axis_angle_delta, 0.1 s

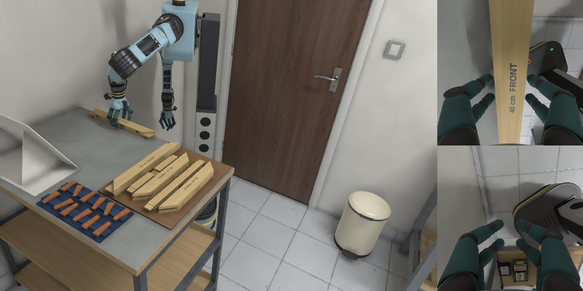R 149 -281 572, 0 0 -100, -83 56 0, 20, tips 19 -18 131, 19 18 131, -19 18 131, -19 -18 131. L 304 235 873, 0 1 -100, -49 -87 0, 54, tips 19 35 131, 19 -35 131, -19 -35 131, -19 35 131. Base. Camera -119 1603 1634, -4 -85 -53, -100 0 8

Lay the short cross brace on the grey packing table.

right position: 0.0 0.0 0.0; gripper: 2.0; thumb: 0.0 0.0 0.0; index: 0.0 0.0 0.0; middle: 0.0 0.0 0.0; ring: 0.0 0.0 0.0
left position: 0.0 0.0 1.6; gripper: 5.3; thumb: 0.0 0.1 0.0; index: 0.0 0.0 0.0; middle: 0.0 -0.1 0.0; ring: 0.0 0.1 0.0
base: 0.0 0.0 0.0
